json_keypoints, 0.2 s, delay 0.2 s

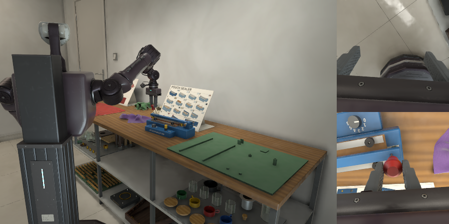R 550 -419 918, 0 -1 -100, 75 66 -1, 30. L 554 185 648, 0 0 -100, 0 -100 0, 110. Base. Camera -967 -420 1237, 97 -7 -23, -6 -100 2
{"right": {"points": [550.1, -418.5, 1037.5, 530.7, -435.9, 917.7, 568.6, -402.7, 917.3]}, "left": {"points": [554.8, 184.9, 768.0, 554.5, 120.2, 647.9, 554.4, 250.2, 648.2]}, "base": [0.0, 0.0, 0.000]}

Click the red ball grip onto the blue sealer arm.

{"right": {"points": [548.2, -419.4, 1037.0, 539.8, -427.1, 917.1, 555.9, -413.1, 917.0]}, "left": {"points": [553.9, 184.7, 768.4, 553.7, 119.9, 648.3, 553.6, 249.9, 648.5]}}
